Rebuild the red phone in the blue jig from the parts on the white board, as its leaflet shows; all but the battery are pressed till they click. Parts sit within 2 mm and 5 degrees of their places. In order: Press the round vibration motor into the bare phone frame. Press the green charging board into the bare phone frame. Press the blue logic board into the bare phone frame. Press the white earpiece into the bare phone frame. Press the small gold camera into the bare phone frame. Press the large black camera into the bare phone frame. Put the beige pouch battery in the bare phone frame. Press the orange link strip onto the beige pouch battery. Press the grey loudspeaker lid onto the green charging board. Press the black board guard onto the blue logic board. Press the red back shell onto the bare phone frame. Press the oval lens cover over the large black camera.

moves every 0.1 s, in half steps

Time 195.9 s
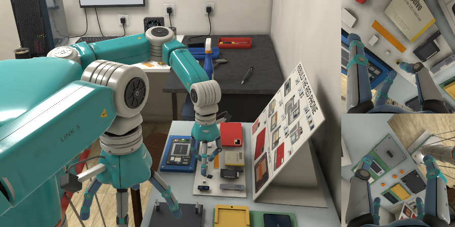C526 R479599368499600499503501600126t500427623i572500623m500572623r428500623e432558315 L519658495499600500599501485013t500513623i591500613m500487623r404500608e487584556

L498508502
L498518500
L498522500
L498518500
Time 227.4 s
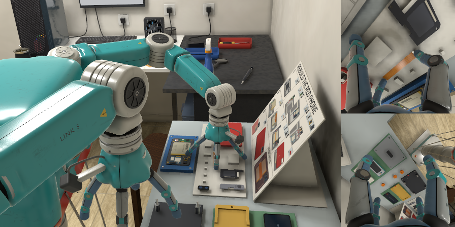C526 R478599369499600499503501600126t500427623i572500623m500572623r428500623e432558315 L528666507494600502490501401085t500551623i589500614m500452623r410500614e486590558

Li499500500r506500504
L498498498i497500502
L498496498i495500503
L498492498i495500503r502500501
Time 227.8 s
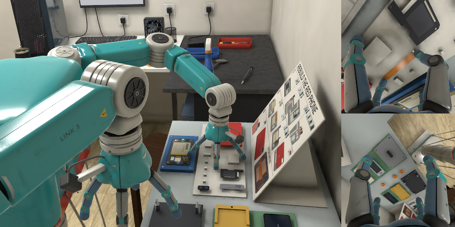C526 R478599369499600499503501600126t500427623i572500623m500572623r428500623e432558315 L528666507494600501490501401082t500550623i587500616m500455623r416500617e486590558

L500488500
L500482500t500494499m500507499
L492472505
L483458509500502500500t500496500i513500491m500497501r487500490
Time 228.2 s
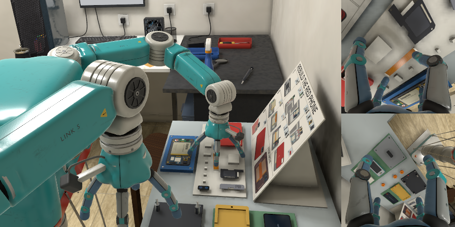C526 R479599369499600499503501600126t500427623i572500623m500572623r428500623e432558315 L528663507494600501490501401072t500546623i583500618m500461622r417500618e486588559

L484466507t500498501r487500491
L492484503m500494501
Lt500499500r495500496
Lt500501500m500498500
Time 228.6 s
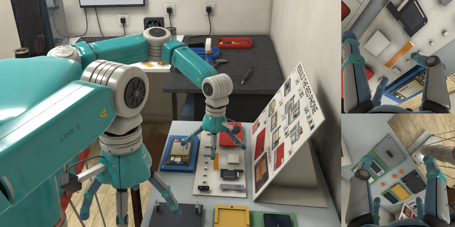C526 R479599369499600499503501600126t500427623i572500623m500572623r428500623e432558315 L526659508494600501489500401072t500543624i596500609m500457623r404500609e485586561

L500500498t500509500m500490500
L502502494500502500500t500513500m500487500r499500499
L505504492500504500500r498500498
L507506489500504500500
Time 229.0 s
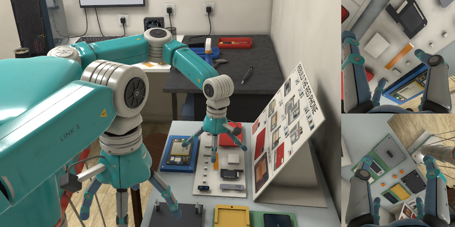C526 R478599369499600499503501600126t500427623i572500623m500572623r428500623e432558315 L527659507494600501487500401094t500554624i596500609m500447624r405500610e485587560

L505506490500504500500
L503504492500504500500
L502500496
L500498498
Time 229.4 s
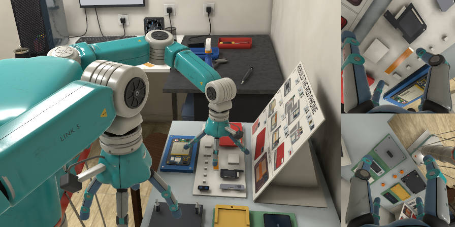C526 R478599369499600499503501600126t500427623i572500623m500572623r428500623e432558315 L528661506493600501485500401098t500556623i596500609m500445624r405500610e486588558

hold
hold
L500506500
L500516500500500498500
L498522500
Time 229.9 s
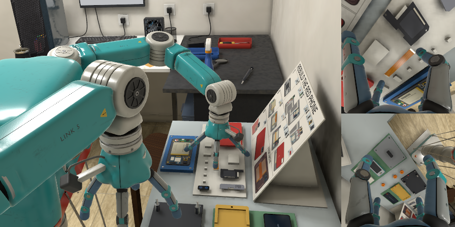C526 R479599369499600499503501600126t500427623i572500623m500572623r428500623e432558315 L528663506494600501485501401098t500556623i596500609m500444623r405500610e486589558

L498518500
L498514500
L500508500
hold
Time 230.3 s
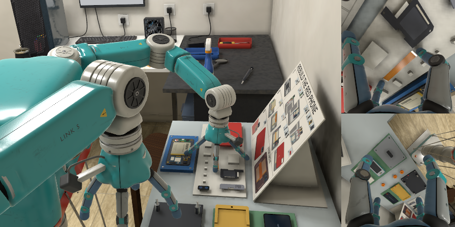C526 R478599369499600499503501600126t500427623i572500623m500572623r428500623e432558315 L528666505494600502485501401099t500556623i596500609m500444623r405500610e487591557

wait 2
Lt500490500m500508500r499500499
Lt500487500m500511500
Lm500512500
L498500500t500502500m500501500
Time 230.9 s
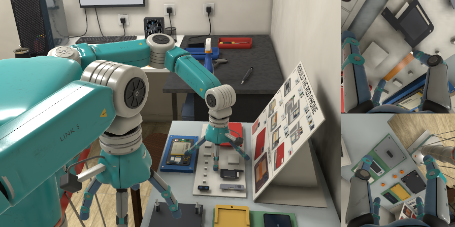C526 R478599369499600499503501600126t500427623i572500623m500572623r428500623e432558315 L528666505494600502485501401084t500547623i596500609m500450623r406500610e487591557

Lt500499500i498500502m500506500r501500500
Li496500503r502500502
Lt500497500i495500504m500507500r503500502
Li495500504r502500502
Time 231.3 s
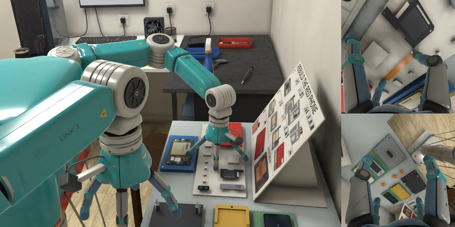C526 R478599369499600499503501600126t500427623i572500623m500572623r428500623e432558315 L528666506495600502485501401083t500547623i592500612m500451623r409500613e487591557

Li495500504
Li495500504r504500503
Lr503500502
Li498500501r502500501
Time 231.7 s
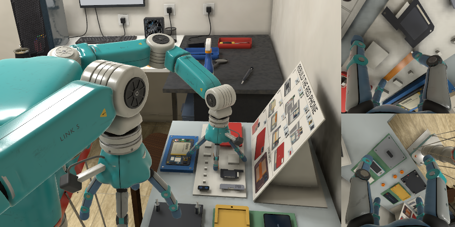C526 R478599369499600499503501600126t500427623i572500623m500572623r428500623e432558315 L528666506495600502485501401083t500547623i587500616m500451623r413500616e487591557

L498498498i500500499r501500501
L498496498i500500499r502500501
L498494498i498500501
L498488500i496500502r501500500
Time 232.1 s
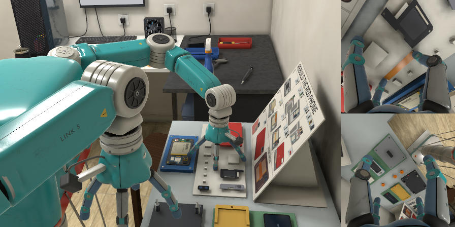C526 R479599369499600499503501600126t500427623i572500623m500572623r428500623e432558315 L528666505494600501485501401079t500547624i586500616m500455623r415500617e487590557

L498482502i497500502r502500501
L492470505t500494499m500507499r502500501
L483456509500502500500t500493499i499500501m500507499
L463454521t500498500i513500491m500499500r488500491
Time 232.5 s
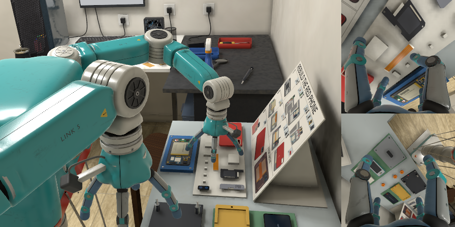C526 R479599369499600499503501600126t500427623i572500623m500572623r428500623e432558315 L526659507494600501484500401066t500541623i584500618m500462622r416500617e486587560

L467472518500502500500
L485490509
hold
Lt500502500m500497500
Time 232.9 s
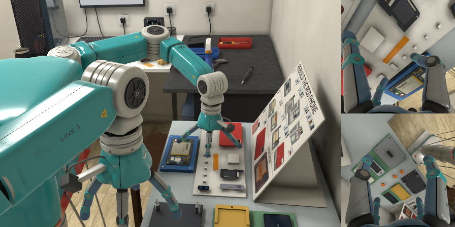C526 R479599368499600499503501600126t500427623i572500623m500572623r428500623e432558315 L523657509494600501483500401072t500542623i596500609m500457623r404500609e483585563

L502500498t500511500m500490500
L506502496t500513500m500487500
L510506493
L513508491
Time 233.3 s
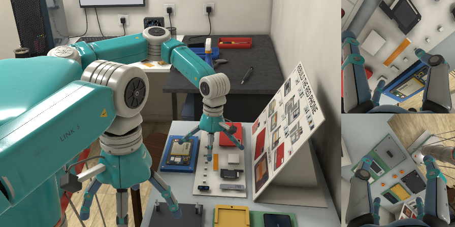C526 R479599369499600499503501600126t500427623i572500623m500572623r428500623e432558315 L524658508494600501483500401096t500555623i596500609m500446623r404500608e484586562

L515510489
L513510491
L511508491
L510504493500500500500
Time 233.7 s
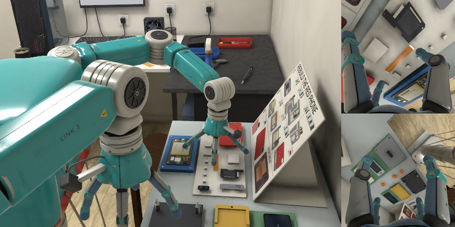C526 R478599369499600499503501600126t500427623i572500623m500572623r428500623e432558315 L527660506494600501483500401098t500556623i596500609m500444623r404500608e486588559

hold
hold
L498498500
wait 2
L500504500
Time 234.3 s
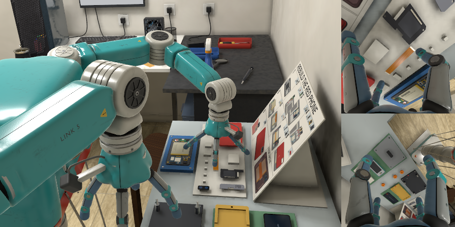C526 R479599369499600499503501600126t500427623i572500623m500572623r428500623e432558315 L528661505494600501483500401098t500556623i596500609m500444623r404500608e486588558

L500514500
L498520500
L498520500
L500514500
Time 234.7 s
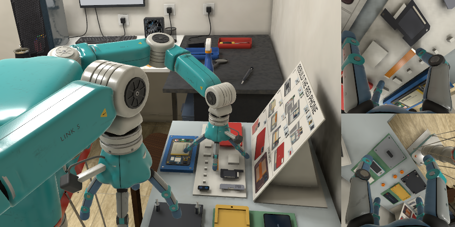C526 R479599369499600499503501600126t500427623i572500623m500572623r428500623e432558315 L528665505494600502483500401098t500556623i596500609m500444623r404500608e487590557

L500508500
L498504500
hold
hold
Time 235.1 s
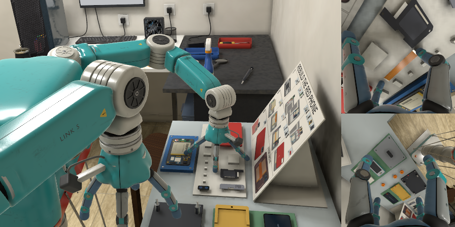C526 R478599369499600499503501600126t500427623i572500623m500572623r428500623e432558315 L528666505494600502483501401098t500556623i596500609m500444623r404500608e487591557

Lt500499500m500507500
Lt500498500m500503501
Lt500494500i499500501m500508501r502500502
Lt500493500i496500503m500508501r505500504
L498500500i495500504
Li495500504r505500504
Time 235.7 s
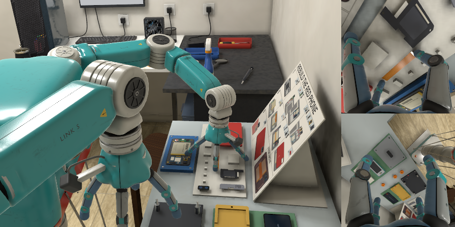C526 R478599369499600499503501600126t500427623i572500623m500572623r428500623e432558315 L528666506494600502483501401091t500550623i593500611m500446623r407500611e487591557

Li495500504m500508500r505500504
Lt500497500i495500504r505500504
Li495500503m500508500r506500504
Lt500496500i497500502m500508500
